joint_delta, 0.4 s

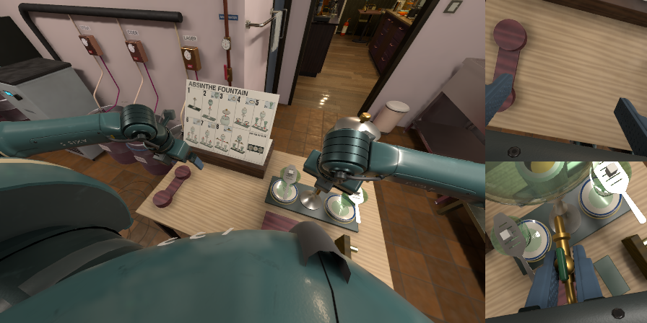R joints 80 29 -87 123 -124 105 109, 417 -98 273, 43 -18 -88, -34 -94 3, 17. L joints 24 86 -35 135 -116 72 51, 366 330 242, 34 0 -94, 0 -100 0, 110. Torso joints 496. Base. Head 20 49. Camera 103 27 641, 62 23 -75, 35 -94 0

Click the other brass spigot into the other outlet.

R581367404364595512693491 L499500499499498497500500 T501 B500500500
